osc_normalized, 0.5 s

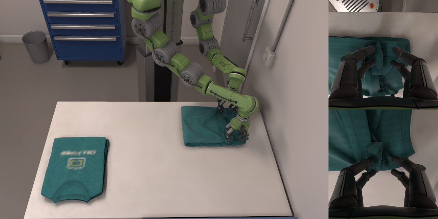R 596 43 51, -2 -4 -100, 52 85 -5, 38, tips 18 -27 147, 18 27 147, -18 27 147, -18 -27 147. L 415 134 48, -2 -4 -100, 52 86 -4, 38, tips 19 27 147, 18 -27 147, -18 -27 147, -18 27 147. Base. Camera 1192 -809 1336, -55 36 -75, 52 85 3

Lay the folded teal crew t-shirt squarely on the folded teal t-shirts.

[0.006, 0.026, 0.035, 0.056, -0.029, 0.001, 0.30, 0.000, -0.007, 0.000, 0.000, 0.013, 0.000, 0.000, 0.009, 0.000, 0.000, -0.009, 0.000, 0.010, 0.022, 0.042, 0.052, -0.023, -0.002, 0.30, 0.000, 0.008, 0.000, 0.000, -0.017, 0.000, 0.000, -0.013, 0.000, 0.000, 0.014, 0.000, 0.000, 0.000, 0.000]
